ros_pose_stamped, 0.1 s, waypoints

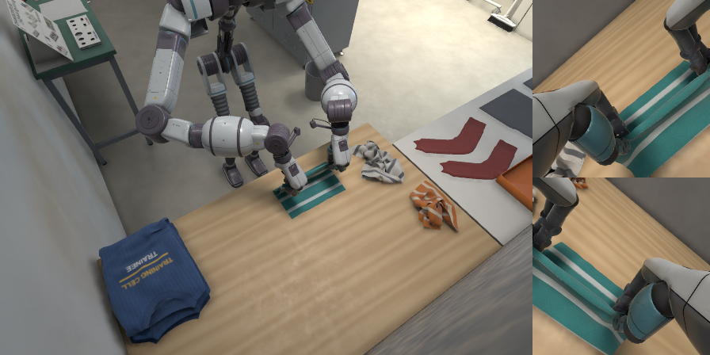R 751 -135 888, -21 -3 -98, 97 13 -21, 0, tips 21 43 152, 30 61 154, 6 57 153. L 751 65 889, -21 3 -98, -97 13 21, 0, tips 21 -42 152, 28 -60 154, 6 -56 152. Base. Camera 1301 -560 1971, -49 28 -83, 50 87 0
right_pose: {position: {x: 0.7505, y: -0.1345, z: 0.8878}, orientation: {x: -0.654, y: -0.749, z: 0.082, w: 0.071}}
right_gripper: {position: 0.0000}
right_thumb: {thumb_x: 0.0214, thumb_y: 0.0428, thumb_z: 0.1516}
right_index: {index_x: 0.0299, index_y: 0.0607, index_z: 0.1543}
right_middle: {middle_x: 0.0059, middle_y: 0.0571, middle_z: 0.1530}
left_pose: {position: {x: 0.7507, y: 0.0654, z: 0.8887}, orientation: {x: 0.653, y: -0.750, z: -0.081, w: 0.071}}
left_gripper: {position: 0.0000}
left_thumb: {thumb_x: 0.0208, thumb_y: -0.0419, thumb_z: 0.1523}
left_index: {index_x: 0.0283, index_y: -0.0596, index_z: 0.1538}
left_middle: {middle_x: 0.0056, middle_y: -0.0558, middle_z: 0.1520}
base: {forward: 0.0000, left: 0.0000, turn_left: 0.000}

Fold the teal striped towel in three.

right_pose: {position: {x: 0.7712, y: -0.1351, z: 0.8770}, orientation: {x: -0.651, y: -0.745, z: 0.109, w: 0.094}}
right_thumb: {thumb_x: 0.0244, thumb_y: 0.0654, thumb_z: 0.1431}
right_index: {index_x: 0.0284, index_y: 0.0433, index_z: 0.1463}
right_middle: {middle_x: 0.0066, middle_y: 0.0515, middle_z: 0.1500}
left_pose: {position: {x: 0.7723, y: 0.0659, z: 0.8786}, orientation: {x: 0.651, y: -0.746, z: -0.109, w: 0.090}}
left_thumb: {thumb_x: 0.0241, thumb_y: -0.0660, thumb_z: 0.1436}
left_index: {index_x: 0.0287, index_y: -0.0416, index_z: 0.1455}
left_middle: {middle_x: 0.0065, middle_y: -0.0510, middle_z: 0.1493}
base: {forward: 0.0004, left: -0.0002, turn_left: 0.000}
